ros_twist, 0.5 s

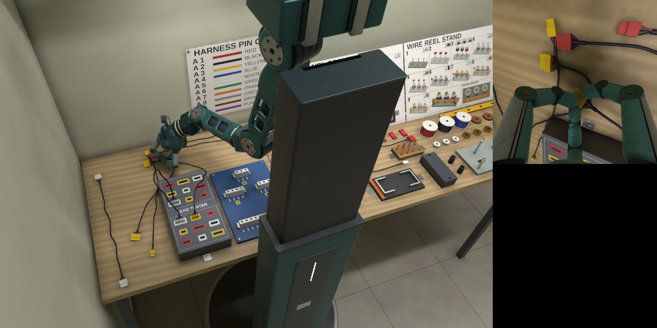R 415 252 807, 5 31 -95, -41 -86 -31, 11, tips 0 -5 131, 17 10 140, -14 8 137. Base. Camera -611 385 1924, 61 -26 -75, -37 -93 2

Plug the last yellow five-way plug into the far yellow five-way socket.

twist: {linear: {x: 0.010, y: -0.036, z: 0.005}, angular: {x: 0.00, y: -0.04, z: -0.16}}
gripper: {position: 0.000}
thumb: {thumb_x: 0.000, thumb_y: -0.005, thumb_z: 0.002}
index: {index_x: 0.005, index_y: 0.003, index_z: 0.006}
middle: {middle_x: -0.004, middle_y: 0.003, middle_z: 0.004}
cmd_vel: {linear: {x: 0.000, y: 0.000}, angular: {z: 0.000}}
